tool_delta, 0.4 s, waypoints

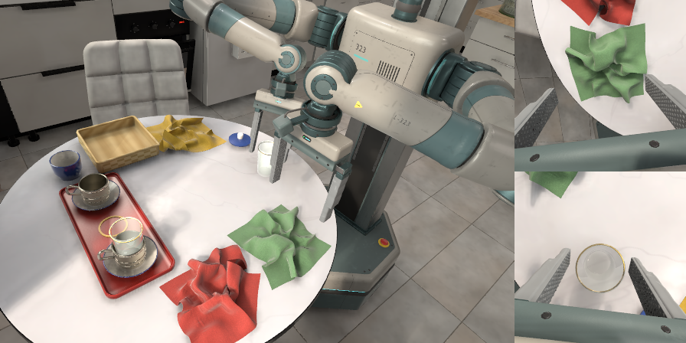R 95 598 792, -10 96 -27, -93 0 36, 86. L 140 493 519, -1 100 1, -69 -1 72, 128. Camera 1409, 7 64 76, 99 -11 0

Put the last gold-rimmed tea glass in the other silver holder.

R500500500500500500497 L500500500
